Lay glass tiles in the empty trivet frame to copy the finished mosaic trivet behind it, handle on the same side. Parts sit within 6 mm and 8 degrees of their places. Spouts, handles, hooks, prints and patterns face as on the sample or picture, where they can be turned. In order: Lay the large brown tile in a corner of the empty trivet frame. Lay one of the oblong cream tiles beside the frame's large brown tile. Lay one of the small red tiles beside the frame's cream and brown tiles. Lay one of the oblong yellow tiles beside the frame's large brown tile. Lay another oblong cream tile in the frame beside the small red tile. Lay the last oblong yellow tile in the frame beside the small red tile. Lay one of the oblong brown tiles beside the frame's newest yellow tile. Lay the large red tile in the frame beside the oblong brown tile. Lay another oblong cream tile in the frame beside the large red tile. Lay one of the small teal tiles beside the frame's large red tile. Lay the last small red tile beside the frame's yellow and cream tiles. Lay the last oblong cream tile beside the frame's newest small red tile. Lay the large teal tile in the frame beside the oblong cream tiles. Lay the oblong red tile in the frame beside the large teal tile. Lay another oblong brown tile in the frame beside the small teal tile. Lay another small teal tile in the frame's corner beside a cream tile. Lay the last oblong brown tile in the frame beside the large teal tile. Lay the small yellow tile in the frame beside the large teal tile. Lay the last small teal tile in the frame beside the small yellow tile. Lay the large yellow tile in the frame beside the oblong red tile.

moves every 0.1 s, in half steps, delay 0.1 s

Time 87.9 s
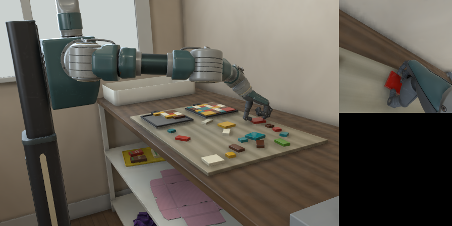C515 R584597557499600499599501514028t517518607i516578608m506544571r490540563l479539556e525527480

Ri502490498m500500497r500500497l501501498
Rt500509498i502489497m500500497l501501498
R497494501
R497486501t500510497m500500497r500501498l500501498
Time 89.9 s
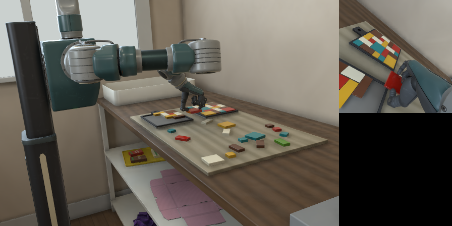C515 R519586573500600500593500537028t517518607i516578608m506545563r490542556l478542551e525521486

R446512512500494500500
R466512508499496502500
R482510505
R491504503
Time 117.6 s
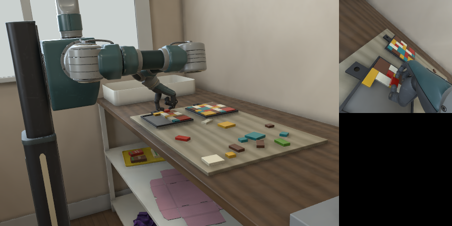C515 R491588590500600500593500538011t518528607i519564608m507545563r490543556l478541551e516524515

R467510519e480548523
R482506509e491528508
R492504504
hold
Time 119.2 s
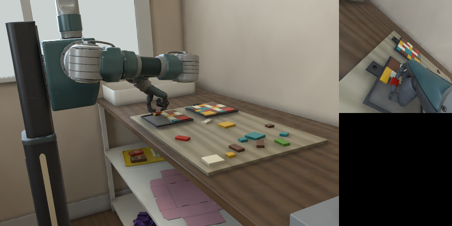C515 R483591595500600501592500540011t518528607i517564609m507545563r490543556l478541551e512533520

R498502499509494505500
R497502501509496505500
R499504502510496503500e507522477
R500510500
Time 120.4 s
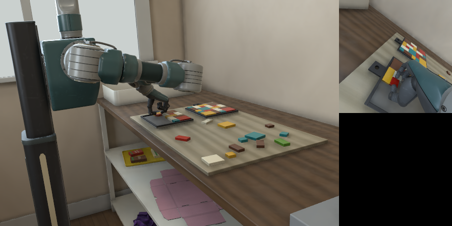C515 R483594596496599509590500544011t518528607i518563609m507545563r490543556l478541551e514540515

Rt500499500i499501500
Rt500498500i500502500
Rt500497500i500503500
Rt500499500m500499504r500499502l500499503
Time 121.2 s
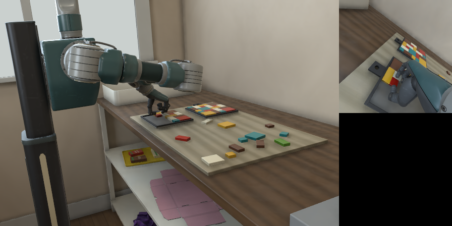C515 R483594596496599509590500544013t518527607i518566608m507544568r490541560l478540554e514540515

Rl500500503
Rt500498500i500502500m499500502
R500492500500502500500r500500502l501500502
R506482495500504500500r500501501
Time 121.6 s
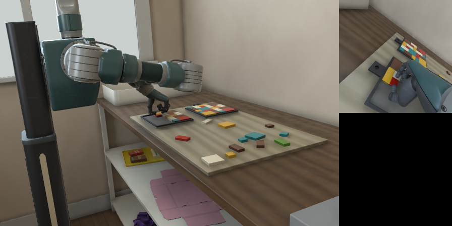C515 R483594596496599509590500544012t517527606i518567608m507544573r490539564l478539558e514540515

R521476486500514500500m500500501r500501501
R542478473498528499500r500501501
R563482459496544499500
R579484449494554498500e512496475
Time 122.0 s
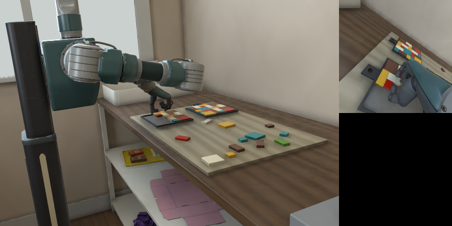C515 R488590594496599509594500535015t518526606i518568608m506544574r490540565l479540559e515539513

R591492443494560500500e517478472
R596494442492562499500e520452475
R596500440492564499500e519438481
R596502442492564499500e516432482
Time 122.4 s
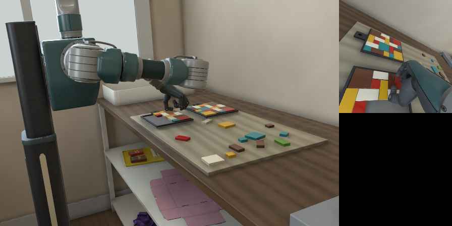C515 R506588583500600506600500496015t518526606i518568608m506544574r490540566l479540559e518535507

R593508444493564502500e512452481
R590510447495560503500e509482480
R575516455495550503500e505504483
R557518466496538501500
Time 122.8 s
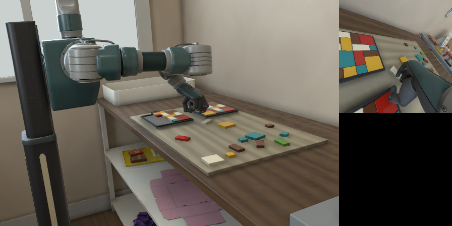C515 R526590571501600501588500453015t518526606i518568608m506544574r490540566l479540559e521525503

R534520479496524499500
R516516488498512499500
R505510497
R500504500
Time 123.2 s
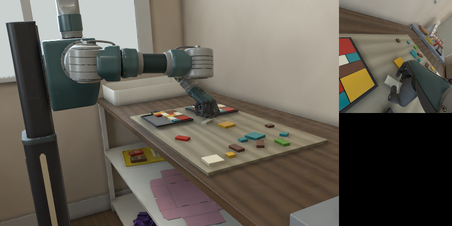C515 R534593565500600499577499437015t518526606i518568608m506544574r490540566l479540559e521528502

R497500501500500500500
hold
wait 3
R495498503
hold
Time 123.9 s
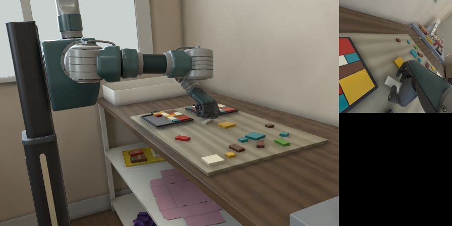C515 R535594565500600499577500436015t518526606i518568608m506544574r490540566l479540559e521528501

hold
hold
R497506501
R497512501501500498500
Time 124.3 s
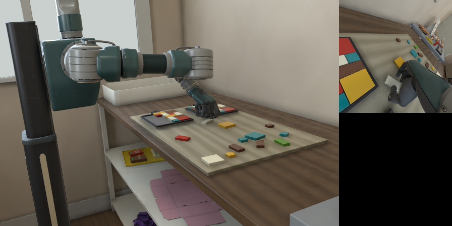C515 R534594565500600499577500436015t518526606i518568608m506544574r490540566l479540559e521528502

R497516501
R497512501
R499508502
hold
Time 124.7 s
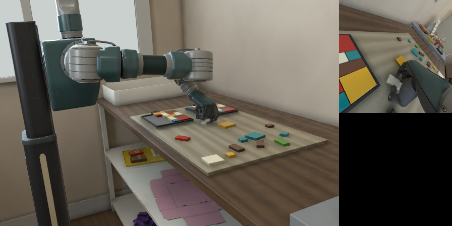C515 R534597565501600499577499437015t518526606i518568608m506544574r490540566l479540559e521530502

R498500499
hold
R498498499
hold
Rt500503500i500497500
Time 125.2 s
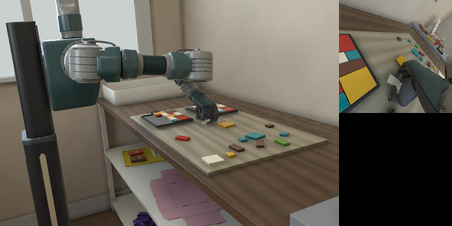C515 R535597565501600499577499437015t518526606i518568608m506544574r490540566l479540559e521530502

Rt500505500i500495500
Ri500495500
Ri500494500
Rt500499500i500498499
Rt500502498i501495497m500500498r500500498l500500499
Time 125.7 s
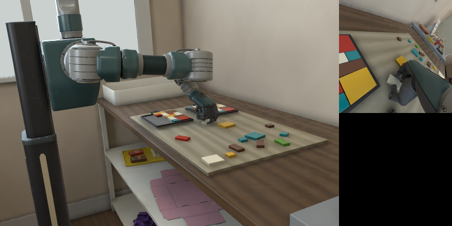C515 R535597565501600499577499436010t517529607i517564609m506544574r490540566l479540559e521530502

Rt500506497i501493496m500500497r500500497l500500497
Rt500507497m500500497l501500497
Rt501508497i502491497m500500497r500500497
Ri502491496m500500497r500500497l501501498
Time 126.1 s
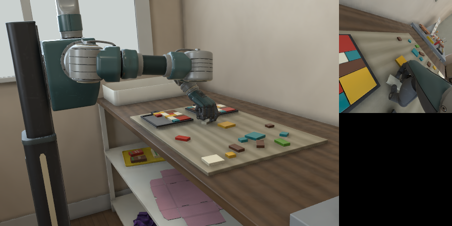C515 R535597565501600499577499436010t517528607i518564608m506544571r490540563l479540557e521530502

Rm500500497l500500498
Rm500500497r500500497l500500498
Rm500500497l500500498
Rm500500497r500501497l500501498
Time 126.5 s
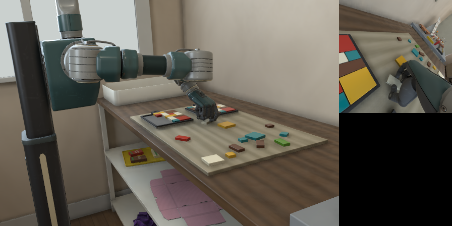C515 R534597565501600499577499436010t518528607i518564608m506544568r490540560l479540555e521530502

R497496501
R497486501t500508496m500500497r500501498l500501498
R490474505500496500500
R476466511500488500500
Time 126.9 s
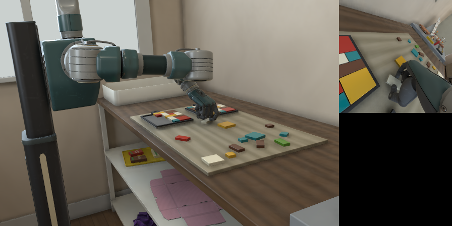C515 R534595565501600499577499437010t518529607i518564608m506544564r490541557l478541552e521529502

R458466520498480499500m500501499r500501499l500501499e498476512
R443472528498472499500e496464520
R435480534500466500500e493456527
R428484536500462500500r499502499
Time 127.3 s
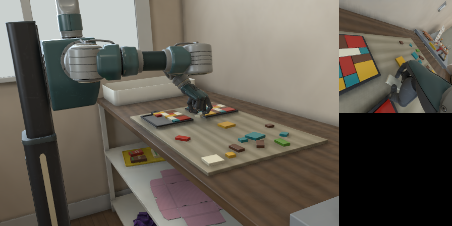C515 R526589570501600499586499449010t518529607i518564608m506545563r490542556l478542551e521524504

R426488535500462500500
R425488537500462500500
R425492537500462500500
R425494537500460500500e485492533
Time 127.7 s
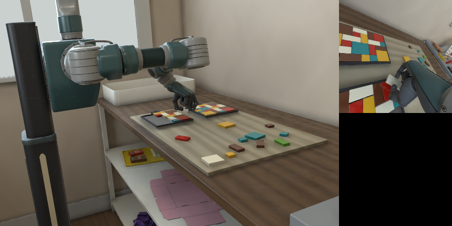C515 R512587577501600499597499474010t518529607i518564608m506545563r490543556l478542551e519520510

R427496538500462500500e485492533
R427498538500462500500e483498534
R425502537500460500500
R426502535500460500500e483546526
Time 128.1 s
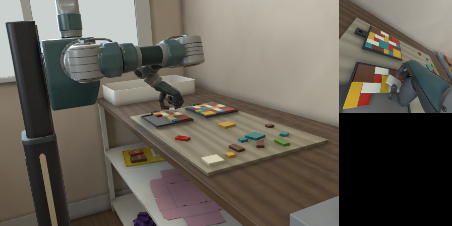C515 R497586585501600499600499501010t518529607i518564608m506545563r490543556l478542551e516519517

R430502537502462501500e486566519
R433506533501466503500e481572519
R440508529500470500500e479562519
R448510524500474500500e483544515
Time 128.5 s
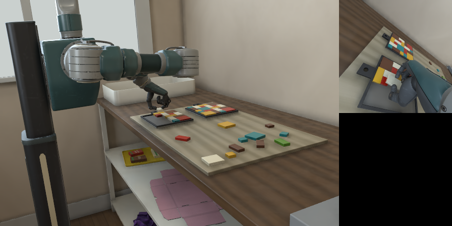C515 R483587592500600500596500527010t518529607i518564608m506545563r490543556l478542551e512529522

R463512518500480500500e489528509
R477510512502488501500e489522507
R487508507502494501500e496520499
R493504502
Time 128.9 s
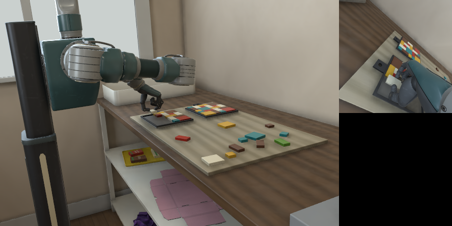C515 R477590596500600500592500538010t518529607i518564608m506545563r490543556l478542551e509536524

hold
hold
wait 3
R501500498
hold
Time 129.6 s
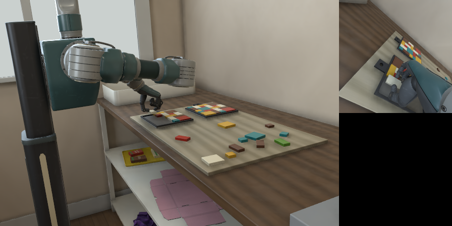C515 R476590596500600500592500539010t518529607i518564608m506545563r490543556l478542551e509537524

hold
hold
R498502499504500501500e502510492
R498506499508500502500e502524486
R498508499510498503500e502532482
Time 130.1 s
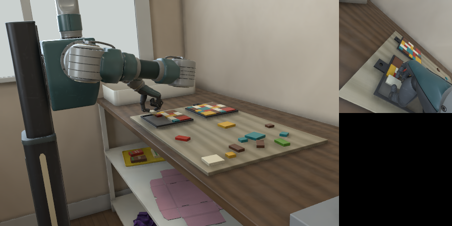C515 R476590596500600501592500539010t518529607i518564608m506545563r490543556l478542551e509538524

R498510499508498502500e502532482
R498514499506500502500
R498518499
R499512502
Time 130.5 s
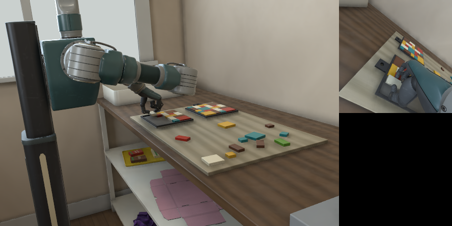C515 R476592596498600506592500540010t518529607i518564608m506545563r490543556l478542551e509544520

R499506504
R499502504
hold
Rt501509496i501492497
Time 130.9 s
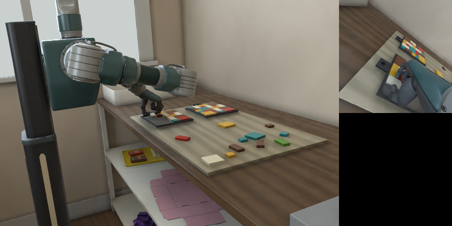C515 R476594596498600507592499539010t518529607i518564608m506545563r490543556l478542551e509545520

R498498499
hold
hold
Rt501506497i501493497
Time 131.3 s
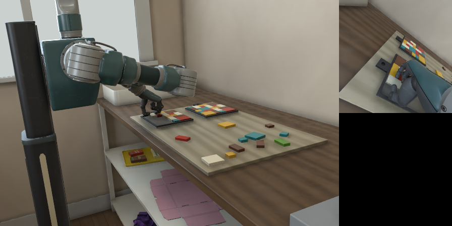C515 R476594596498600507592499539010t518529607i518564609m506545563r490543556l478542551e509545521

Rt500502499i500498499
Rt500499500i500501500
Rt500498500
Rt499497500i500502500
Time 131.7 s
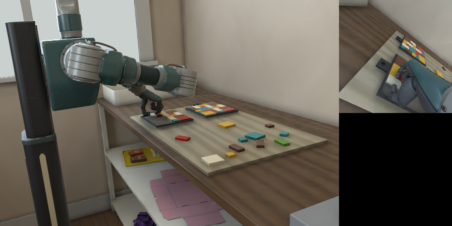C515 R476594596498600507592499539010t518529607i518564609m506545563r490543556l478542551e509545521

Rt499499500i499502499m500499503r500498502l500499502
Rm500499507r500499504
Rt500501500m500498507r500498507l501498505
Rm500500507l501497504
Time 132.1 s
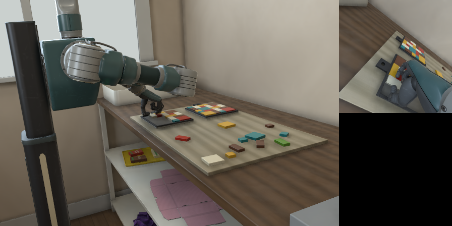C515 R476594596498600507592499539013t517527607i517566608m506544566r490542557l478541552e509545520

Rm500500505r500499503l501498505
Rr500500502l501499504
Ri500499500r500500502
R501496498t499494500i499505499
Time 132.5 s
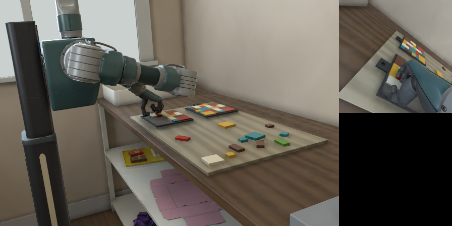C515 R476594596498600507592499539012t518527607i517567608m506543573r490541563l479539558e509545520

R503488497t498489501i499511499m500500501r500500502
R513480485500498500500t498489502i499511500
R531480470t499493500
R551482451498496499500t500497500
